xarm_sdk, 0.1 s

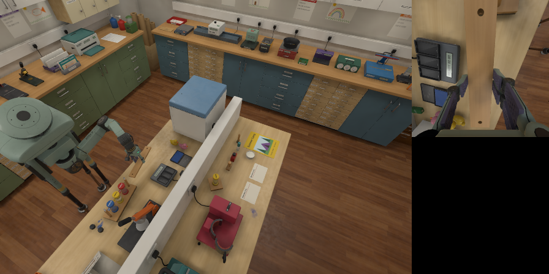R 616 259 133, 12 8 -99, -97 -20 -14, 47. Base. Camera 1416 -236 1384, -30 56 -77, 88 48 1
arm.set_servo_cartesian([616.2, 258.6, 132.8, -172.1, 2.9, -78.1])
arm.set_gripper_position(334)
base.move(0.0, 0.0, 0.0)

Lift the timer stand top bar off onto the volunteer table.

arm.set_servo_cartesian([614.2, 264.3, 79.4, -176.6, 1.6, -78.2])
arm.set_gripper_position(242)
base.move(-0.2, -0.1, 0.0)
